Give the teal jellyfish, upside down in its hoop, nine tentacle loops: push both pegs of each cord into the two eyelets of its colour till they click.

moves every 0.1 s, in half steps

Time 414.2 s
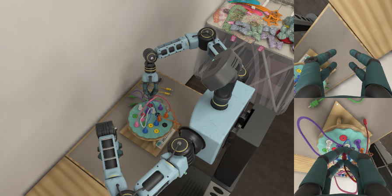C553 R505791482501590456600499501000t518496632i519507634m481509633r481496633e578729523 L460785388500600500402500482030t518523631i519477631m481477631r481523631e486733316

R504548499
hold
hold
hold
hold
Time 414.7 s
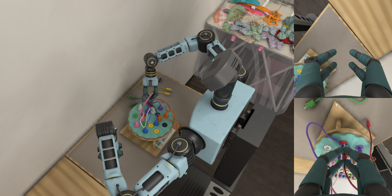C553 R505799481500589455600500501000t518496632i519507634m481509633r481496633e578732523 L460785388500600500402500482030t518523631i519477631m481477631r481523631e485733316

R502500500
hold
hold
hold
hold
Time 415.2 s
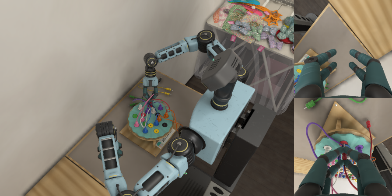C553 R505799482500589455600500500000t518496632i519507634m481509633r481496633e578732523 L460785388500600500402500482030t518523631i519477631m481477631r481523631e485733316

hold
hold
hold
hold
hold
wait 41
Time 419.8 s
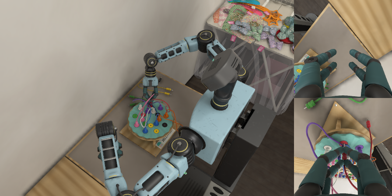C553 R505799482500589455600500500000t518496632i519507634m481509633r481496633e578732523 L460785388500600500402500482030t518523631i519477631m481477631r481523631e485733316

hold
hold
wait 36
R512496516
R524494533
R538492555
